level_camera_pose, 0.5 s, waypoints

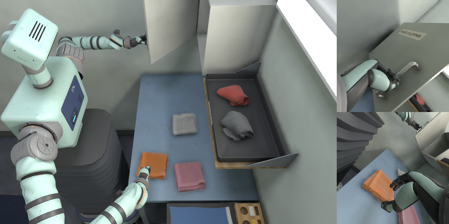R -126 969 412, 4 98 20, 19 -21 96, 40, tips 13 13 104, 17 65 105, 4 66 105. L -109 649 982, 66 -13 -74, -75 0 -67, 0, tips 13 -37 103, 18 -42 105, 3 -36 102. Base. Camera 1072, -2 77 63, 100 2 0
R468742353504598520519479596040t500500500i500500500m500500500 L473662495566487426425500433000t500500500i500500500m500500500 B500500500

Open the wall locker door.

L467662505569487429428500431000t503478488i497519491m501502498
